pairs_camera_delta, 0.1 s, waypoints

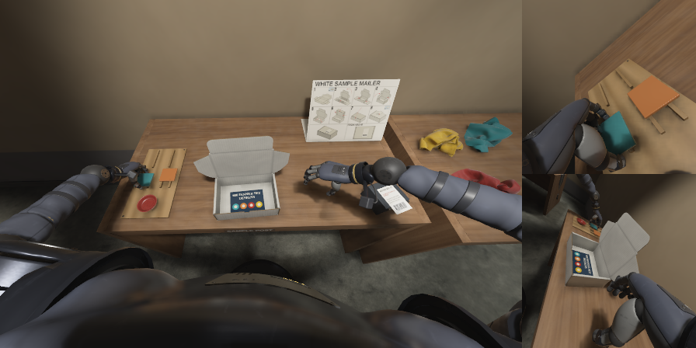R 203 47 622, -12 48 87, -86 -48 15, 72, tips 15 3 124, 21 90 126, 4 90 126, -12 92 121, -27 93 108. L -545 23 807, 0 54 84, 2 84 -54, 47, tips 15 -4 125, 15 -88 126, 6 -44 74, -10 -40 66, -22 -39 59. Base. Head 8 57. Camera 720, 0 -54 -84

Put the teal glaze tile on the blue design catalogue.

R: position x=+0 y=+0 z=-1 grip=-1 thumb thumb_x=+0 thumb_y=+0 thumb_z=+0 index index_x=+0 index_y=+0 index_z=+0 middle middle_x=+0 middle_y=-1 middle_z=+0 ring ring_x=+0 ring_y=+0 ring_z=+0 little little_x=+0 little_y=-1 little_z=+0 | L: position x=+0 y=+0 z=+0 rotation rx=+0.2 ry=-0.4 rz=-0.1 grip=-2 thumb thumb_x=+0 thumb_y=+1 thumb_z=+0 index index_x=+0 index_y=+2 index_z=+0 middle middle_x=+0 middle_y=+0 middle_z=+0 ring ring_x=+0 ring_y=+0 ring_z=+0 little little_x=+0 little_y=+0 little_z=+0 | base forward=+0 left=+0 turn_left=+0.0 | head pan=+0.6 tilt=-0.3
